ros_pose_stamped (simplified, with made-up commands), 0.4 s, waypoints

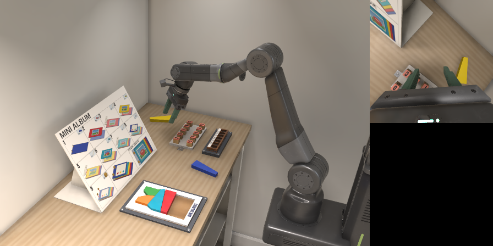R 665 -161 102, 32 12 -94, 68 -72 14, 62. Base. Camera 111 1247 906, 28 -83 -48, -94 -35 5
pose: {position: {x: 0.6654, y: -0.1612, z: 0.1018}, orientation: {x: 0.910, y: 0.376, z: 0.176, w: 0.005}}
gripper: {position: 0.0624}
base: {forward: 0.0000, left: 0.0000, turn_left: 0.000}

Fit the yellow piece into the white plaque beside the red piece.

pose: {position: {x: 0.7264, y: -0.2880, z: 0.0655}, orientation: {x: 0.950, y: 0.250, z: 0.182, w: -0.046}}
base: {forward: 0.0000, left: 0.0001, turn_left: 0.000}
